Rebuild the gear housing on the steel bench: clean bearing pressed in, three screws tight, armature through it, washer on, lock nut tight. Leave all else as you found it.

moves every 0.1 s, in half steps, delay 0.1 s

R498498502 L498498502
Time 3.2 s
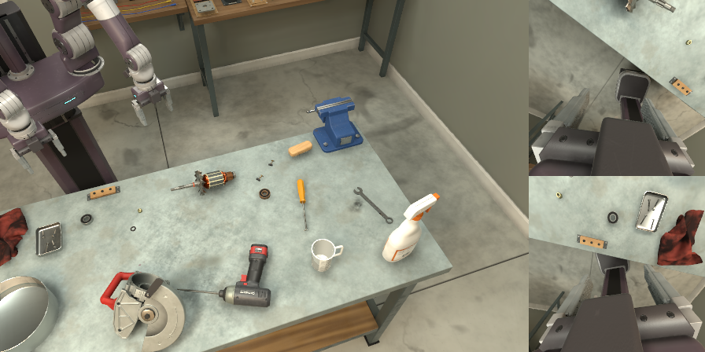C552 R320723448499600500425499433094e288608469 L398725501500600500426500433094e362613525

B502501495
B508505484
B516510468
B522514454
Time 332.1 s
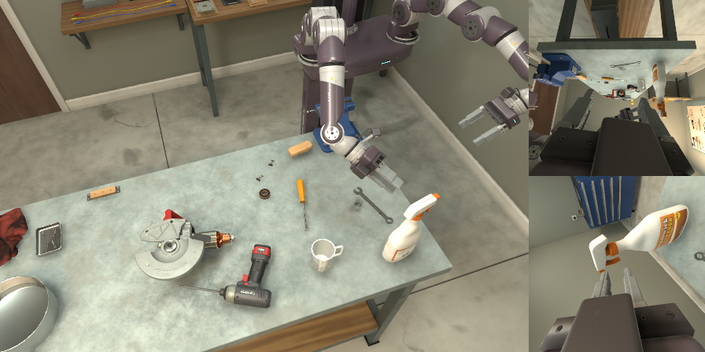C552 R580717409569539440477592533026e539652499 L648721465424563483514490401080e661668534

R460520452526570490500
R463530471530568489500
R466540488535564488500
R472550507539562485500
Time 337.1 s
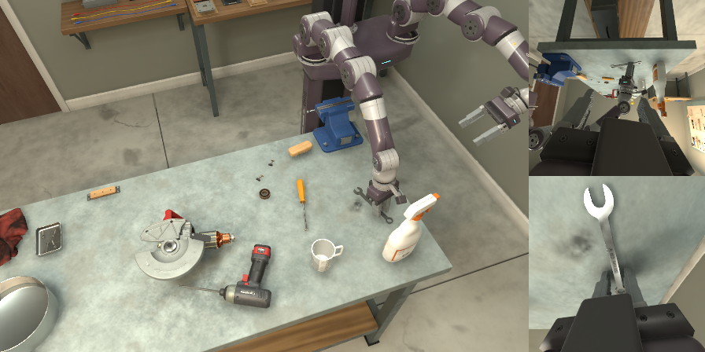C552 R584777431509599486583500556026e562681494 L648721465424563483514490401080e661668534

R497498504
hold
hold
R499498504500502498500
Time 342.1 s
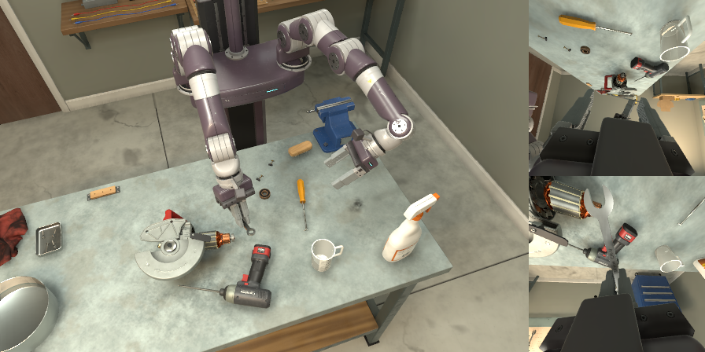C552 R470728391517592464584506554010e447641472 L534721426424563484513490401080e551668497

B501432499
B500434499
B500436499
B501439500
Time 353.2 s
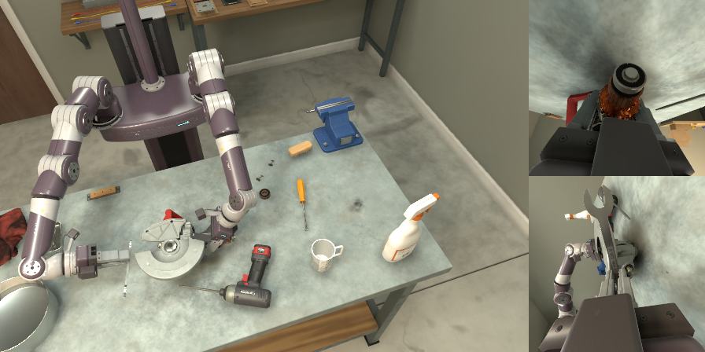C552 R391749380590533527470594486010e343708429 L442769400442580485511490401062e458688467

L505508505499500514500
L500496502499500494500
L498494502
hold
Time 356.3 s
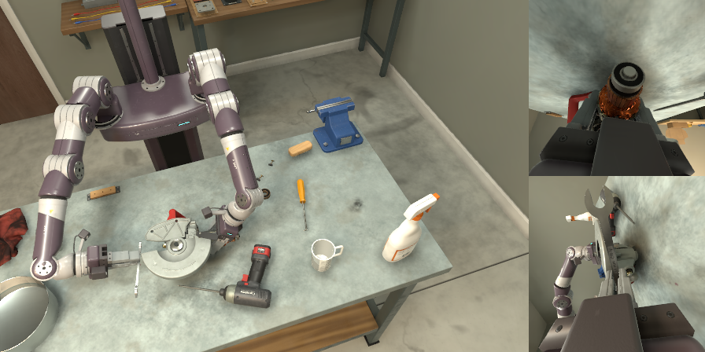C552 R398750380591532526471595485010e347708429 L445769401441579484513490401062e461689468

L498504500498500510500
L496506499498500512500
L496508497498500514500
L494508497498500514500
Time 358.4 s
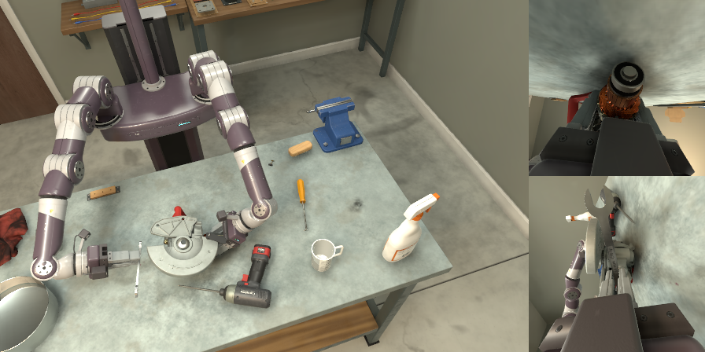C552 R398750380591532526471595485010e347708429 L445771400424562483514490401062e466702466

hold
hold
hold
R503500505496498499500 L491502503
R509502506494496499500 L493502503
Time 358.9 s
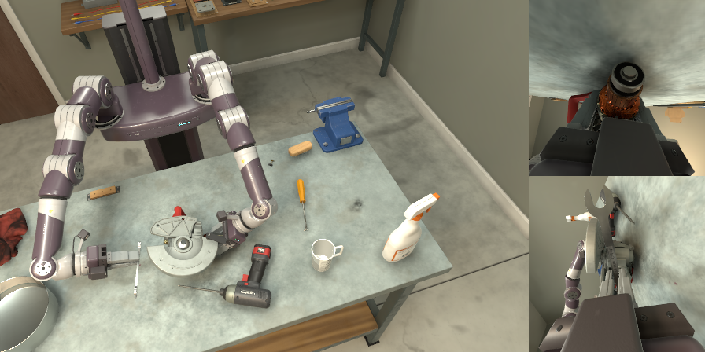C552 R398750379591532526471595485010e346708429 L445771400424562483514490401062e466702466

R517502507494496499500 L495502503
R523504508494496501500
R525506509494496501500
R523504506494496499500
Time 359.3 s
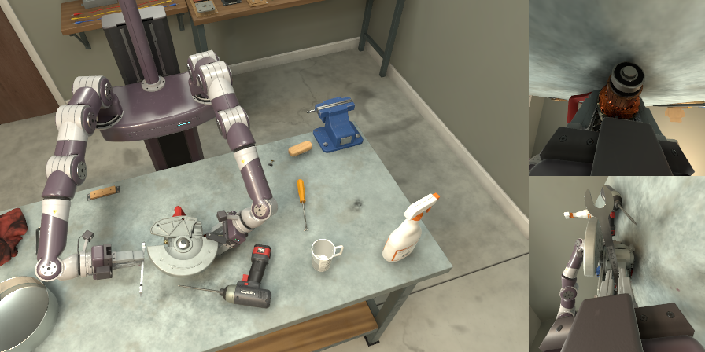C552 R401751380590533527471594481010e349709429 L445771400423562483514490401062e467702466

R517502505
R509502506
R503500505
hold
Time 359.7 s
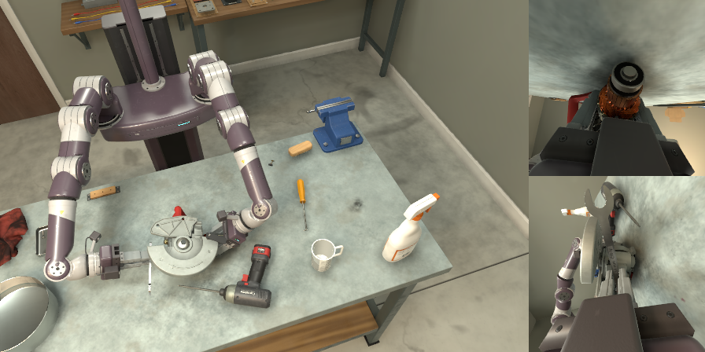C552 R405753381590534528472593478010e351710429 L445771400423562483514490401062e467702466

hold
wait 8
R499496504
hold
hold
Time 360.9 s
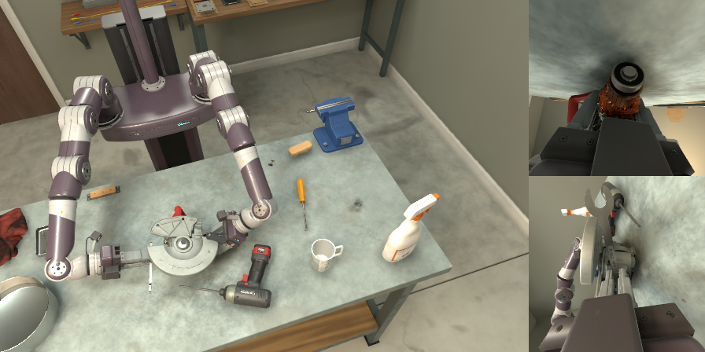C552 R406752381590534528472593478010e351710429 L445771400423562483514490401062e467702466

hold
R501498506
R504500511
R505500515
R509502518498498502500
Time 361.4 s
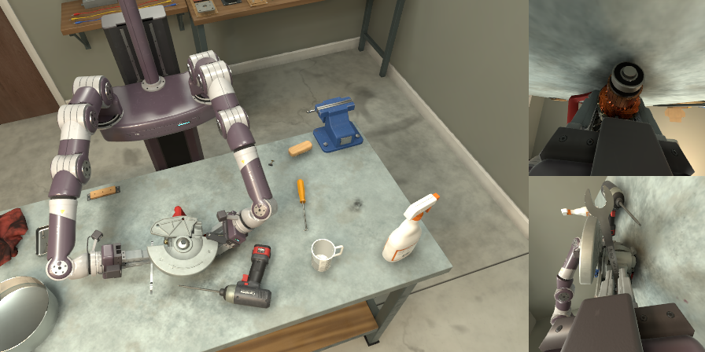C552 R406753382590533528472593478010e352707430 L445771400423562483514490401062e467702466

R511502518
R511502516
R510502512
R509502508
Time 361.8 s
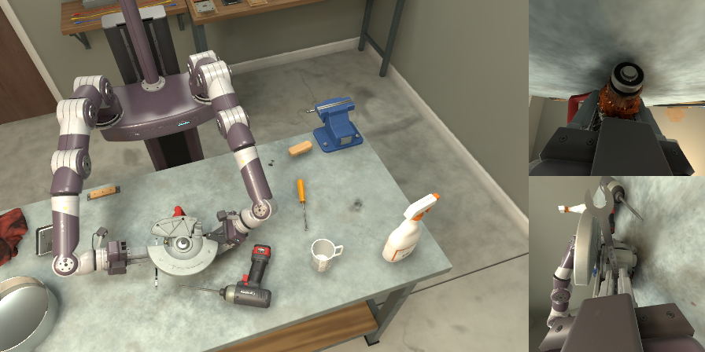C552 R409754385589534529472593477010e354704430 L445771400423562483514490401062e467702466

R505500505
R503500505
hold
hold
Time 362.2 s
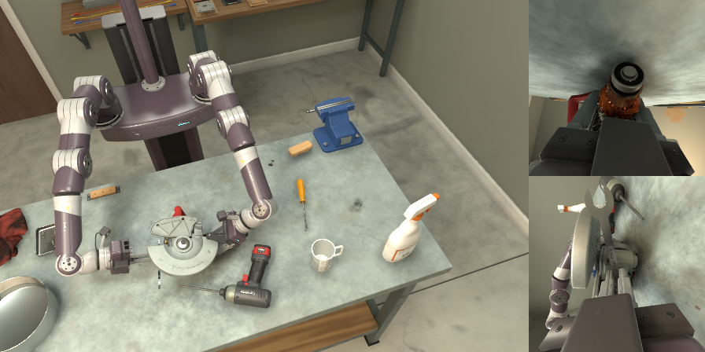C552 R410754385589534529472593477010e354704431 L445771400423562483514490401062e467702466

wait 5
R500498502
R502498500
R506500501500502498500
R508500503
R507500505
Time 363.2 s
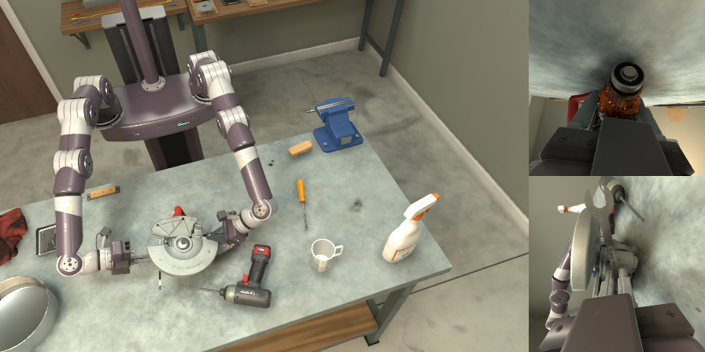C552 R411755385590534528472593477010e354705431 L445771400423562483514490401062e467702466

R507500505
R506500503
R506500503
R508500503
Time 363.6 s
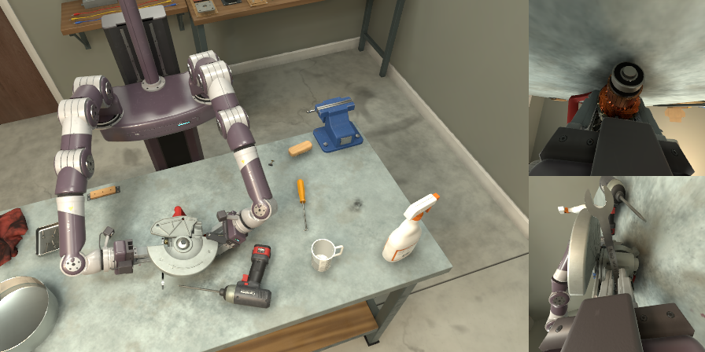C552 R413755386590534528472593477010e355705431 L445771400423562483514490401062e467702466

R499498504 L500498502
hold
R498496502
hold
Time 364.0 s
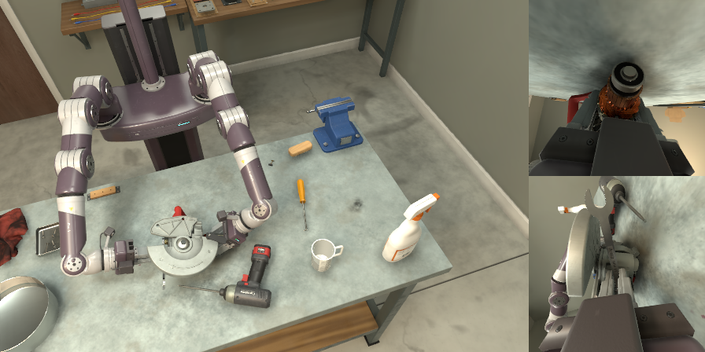C552 R413755386590534528472593477010e356705431 L445771400423562483514490401062e467702466

hold
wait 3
R497496504500498502500
hold
R501498504
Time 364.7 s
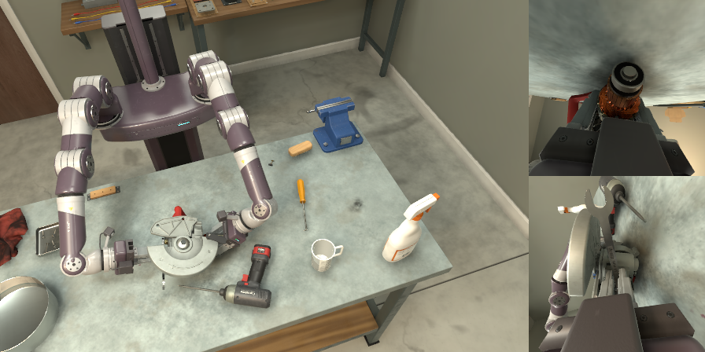C552 R413755385589534529471593477010e356705431 L445771400423562483514490401062e467702466

R505500505
R506500503
R506500503
R499498504
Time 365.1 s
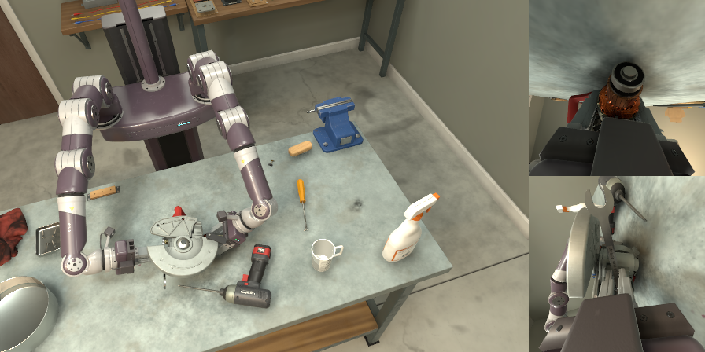C552 R413755386589535529471593477010e356705431 L445771400423562483514490401062e467702466

hold
R500496502
hold
hold
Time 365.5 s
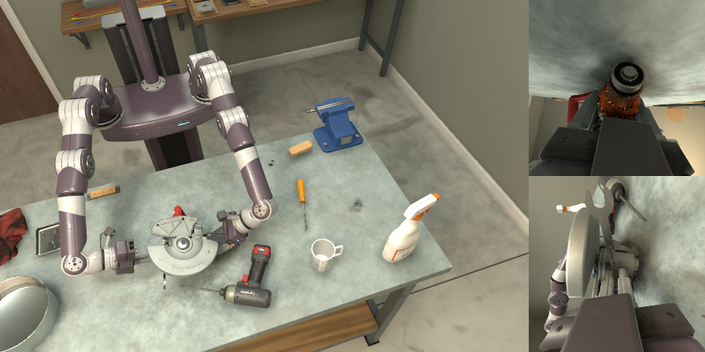C552 R413755386589534529471593477010e356705431 L445771400423562483514490401062e467702466

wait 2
R502498502
R504500503
R506500503
hold
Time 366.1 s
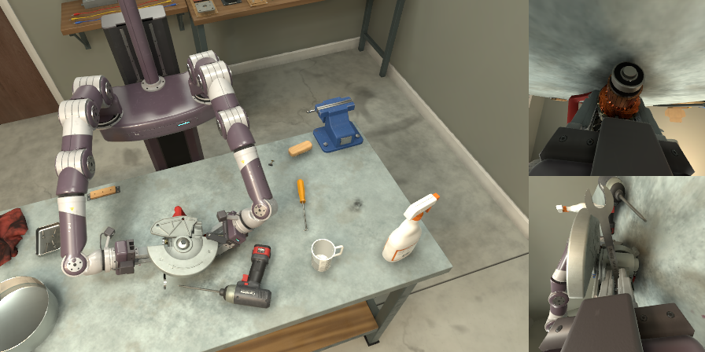C552 R413755386589534529472593477010e356705430 L445771400423562483514490401062e467702466

hold
hold
hold
R504498503
hold
hold
R506500503
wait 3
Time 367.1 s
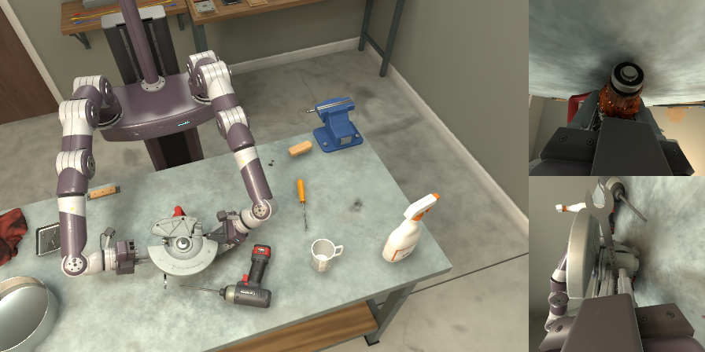C552 R413755386589535530472593477010e356705430 L445771400423562483514490401062e467702466

hold
hold
hold
hold
hold
hold
hold
R506498503
hold
hold
R506500503
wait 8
R504500503
hold
hold
R502500502
hold
hold
hold
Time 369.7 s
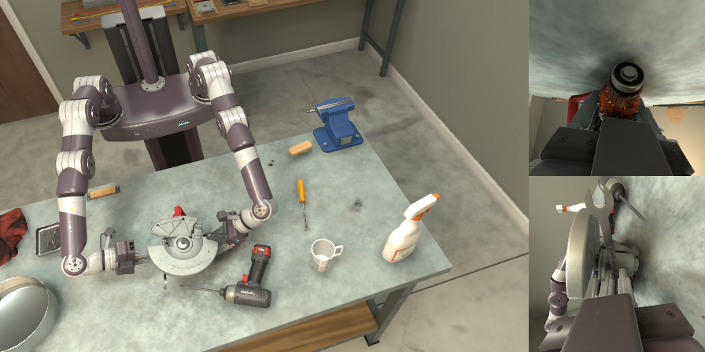C552 R413756386589534529472593477010e356705430 L445771400423562483513490401062e467702466

R504500503
hold
hold
R502500502
hold
hold
R504498503
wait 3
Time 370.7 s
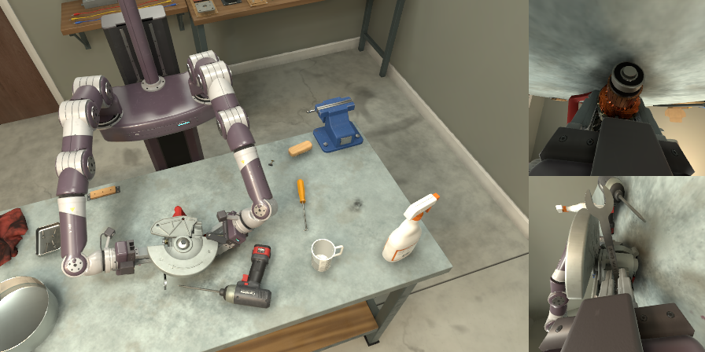C552 R413756386589535529472593477010e356706430 L445771400423562483513490401062e467702466

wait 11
R505496505
hold
hold
R504498503
hold
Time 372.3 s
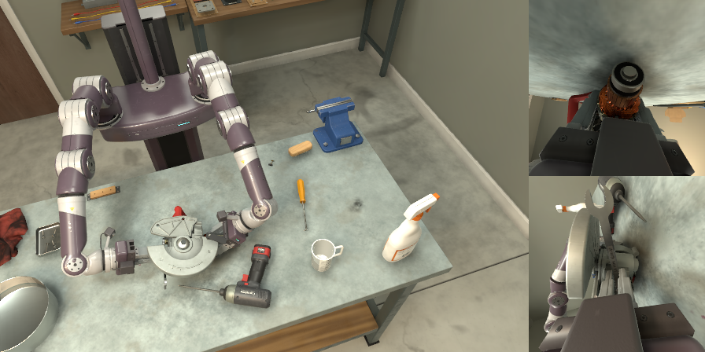C552 R413756386589535529471593477010e356705430 L445771400423562483513490401062e467702466

hold
hold
R506496503
hold
hold
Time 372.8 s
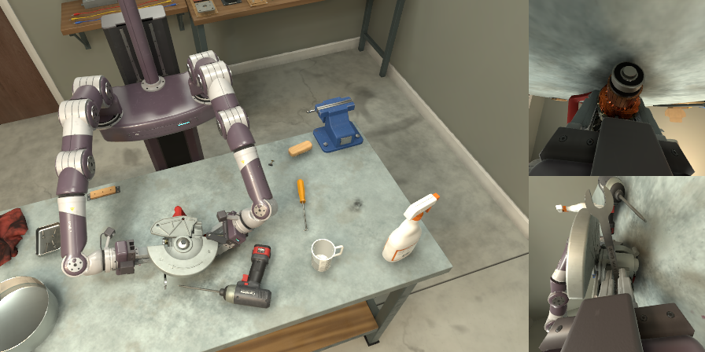C552 R413755386589535529471593477010e356705430 L445771400423562483513490401062e467702466

hold
R503498505
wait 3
R506498503
hold
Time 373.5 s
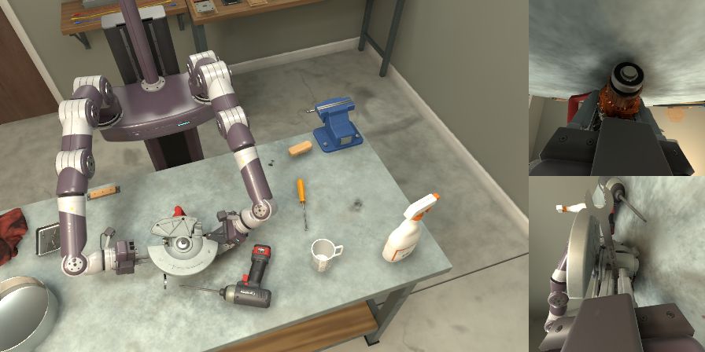C552 R413755386589535529471593477010e356705431 L445771400423562483513490401062e467702466

hold
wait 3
R507498505
R508498503
hold
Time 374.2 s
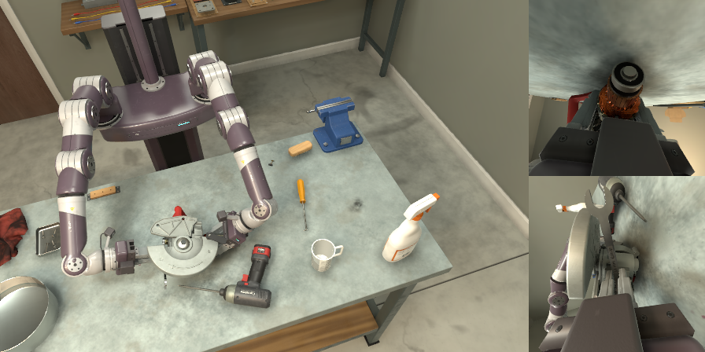C552 R413755386589535529471593477010e356705430 L445771400423562483513490401062e467702466

R506496501
R506498501
R506500503
R506504503
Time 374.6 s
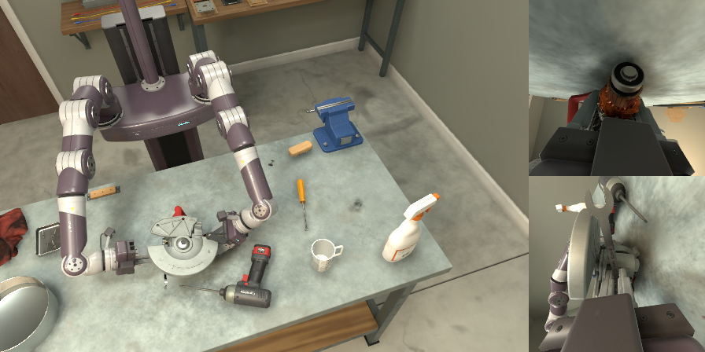C552 R414755385589535530471593477010e356705430 L445771400423562483513490401062e467702466

R503504505
R503502507
R506500503
R506500503500502500500
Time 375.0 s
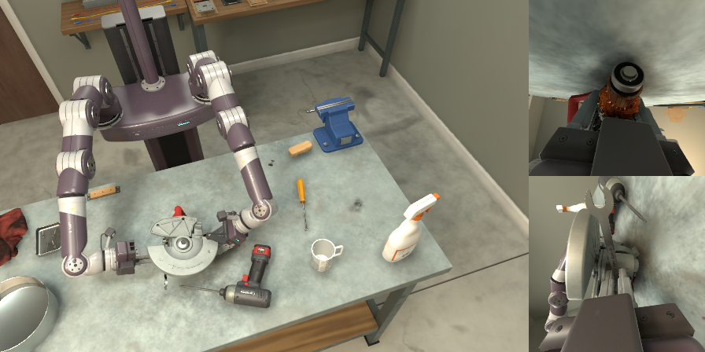C552 R414756386589534529472593477010e356705430 L445771400423562483513490401062e467702466

R502498502
R502498502
R504498501500502498500
R504498503500504498500
